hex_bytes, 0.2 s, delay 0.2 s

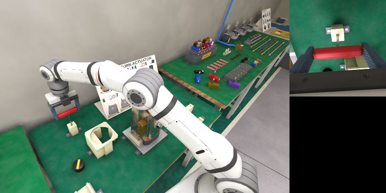R -314 558 509, -1 100 0, 73 0 68, 89. Base. Camera 1451, 5 65 76, 100 -8 0

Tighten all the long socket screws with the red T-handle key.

8047FF84F800800800489800800800
